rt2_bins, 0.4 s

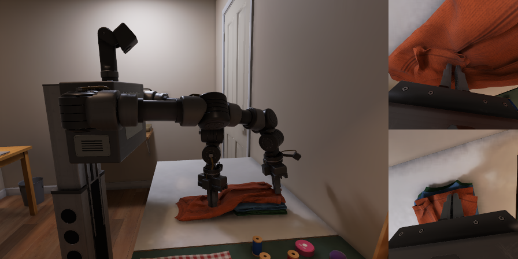R 697 -48 73, 17 6 -98, 10 -99 -4, 2. L 442 -68 20, 1 -10 -100, 78 -62 7, 10. Base. Camera 403 -848 468, -3 98 -18, 100 3 -2

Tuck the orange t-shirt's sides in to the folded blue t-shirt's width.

0 128 129 125 128 128 128 255 128 128 128 128 128 128 232 128 128 128
